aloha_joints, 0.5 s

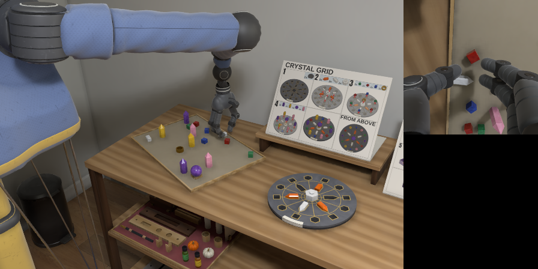R joints 80 23 -109 76 -66 -4 -26, 843 -126 68, 0 0 -100, -98 18 0, 30, tips 0 -27 176, 15 26 178, -15 25 178. Torso joints 903. Base. Camera -412 -1238 981, 62 62 -48, 68 -73 -7
[1.397, 0.403, -1.897, 1.325, -1.155, -0.070, -0.455, 0.20, 0.000, -0.027, 0.176, 0.015, 0.026, 0.178, -0.015, 0.025, 0.178, 0.903, 0.000, 0.000, 0.000]

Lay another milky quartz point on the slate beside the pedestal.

[1.342, 0.382, -1.774, 1.285, -1.243, -0.137, 0.207, 0.20, 0.000, -0.027, 0.176, 0.015, 0.026, 0.178, -0.015, 0.026, 0.178, 0.903, 0.000, 0.000, 0.000]
